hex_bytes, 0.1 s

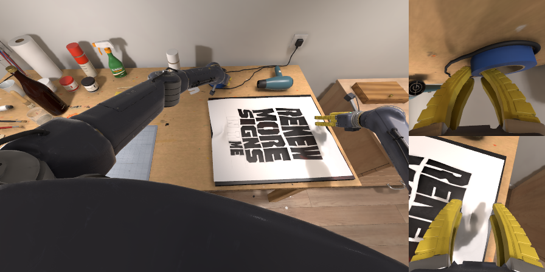R 584 626 473, -13 79 60, 98 0 22, 62. L 134 682 815, 37 69 62, -86 0 51, 12. Head 15 59. Camera 709, 0 86 52, 100 0 0

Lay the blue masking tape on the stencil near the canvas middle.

80080080080080080072F7AD79876880880180BFF5800800
